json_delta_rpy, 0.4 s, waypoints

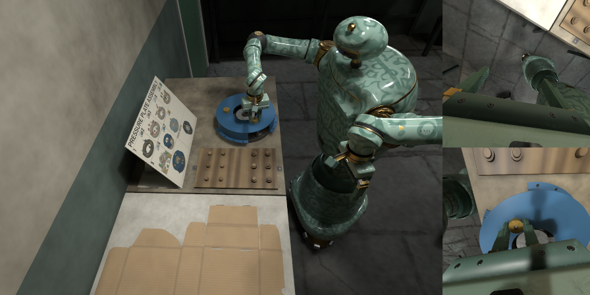R 456 -79 88, 0 0 -100, 100 -1 0, 27. L 284 378 220, 0 0 -100, 0 -100 0, 110. Base. Camera 661 785 925, -3 -66 -75, -99 14 -8

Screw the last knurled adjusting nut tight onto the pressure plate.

{"right": {"position": {"x": 0.2, "y": 0.2, "z": -1.5}, "rotation": {"roll": 0.3, "pitch": -0.2, "yaw": -54.0}, "grip": 0.16}, "left": {"position": {"x": 0.5, "y": 0.0, "z": 0.0}}, "base": {"forward": 0.1, "left": 0.0, "turn_left": 0.0}}
